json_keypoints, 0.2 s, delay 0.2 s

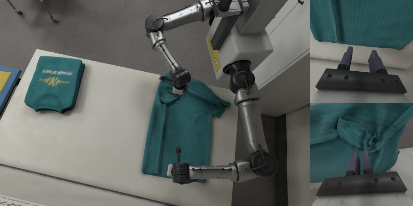R 311 157 98, 0 0 -100, -34 -94 0, 11. L 396 595 109, 0 0 -100, -94 34 -1, 44. Base. Camera 534 575 1138, -8 -33 -94, -99 14 3
{"right": {"points": [310.7, 157.2, 218.5, 316.0, 171.3, 98.4, 305.5, 142.4, 98.5]}, "left": {"points": [395.6, 595.1, 228.8, 365.9, 605.7, 108.7, 426.3, 583.6, 109.0]}, "base": [0.0, 0.0, 0.000]}

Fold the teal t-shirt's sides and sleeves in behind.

{"right": {"points": [310.7, 157.6, 218.4, 315.9, 171.2, 98.3, 305.6, 142.8, 98.5]}, "left": {"points": [396.9, 594.9, 228.5, 364.2, 606.3, 108.5, 429.4, 582.4, 108.5]}}
